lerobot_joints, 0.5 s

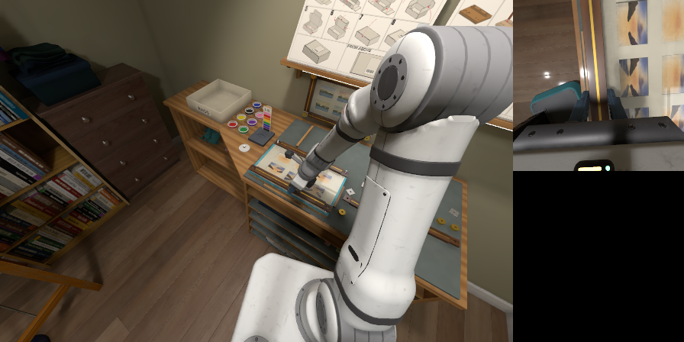R joints -16 23 133 38 21 88, 440 158 891, 8 25 -97, 95 -30 0, 29. Torso joints 501. Base. Camera -5 173 1526, 59 19 -78, 30 -95 0
{"j1.pos": -15.8, "j2.pos": 22.5, "j3.pos": 132.8, "j4.pos": 38.2, "j5.pos": 20.5, "j6.pos": 87.7, "grip.pos": 27, "t1.pos": 501.2, "forward.pos": 0.0, "left.pos": 0.0, "turn_left.pos": 0.0}

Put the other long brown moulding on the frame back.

{"j1.pos": -15.7, "j2.pos": 25.3, "j3.pos": 133.2, "j4.pos": 44.8, "j5.pos": 18.1, "j6.pos": 80.7, "grip.pos": 19, "t1.pos": 501.2, "forward.pos": 0.1, "left.pos": 0.0, "turn_left.pos": 0.0}
